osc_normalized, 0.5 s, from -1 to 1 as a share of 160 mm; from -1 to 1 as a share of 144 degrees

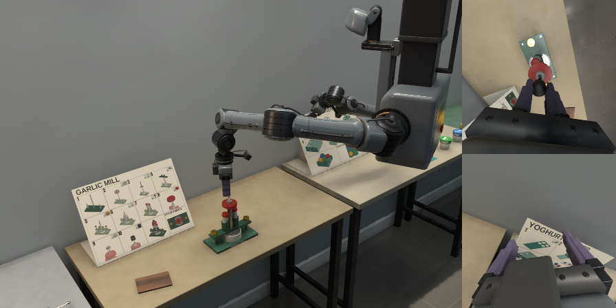R 514 -337 1140, 71 -40 -58, -3 -84 54, 94. L 571 347 1041, 0 0 -100, -57 82 0, 27. Base. Camera -252 1641 1919, 47 -77 -43, -86 -51 -4

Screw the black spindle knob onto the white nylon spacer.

[0.000, 0.000, 0.000, 0.000, 0.000, 0.000, -1.00, -0.035, -0.027, -0.091, 0.000, 0.000, 0.000, 1.00, 0.000, 0.000, 0.000]
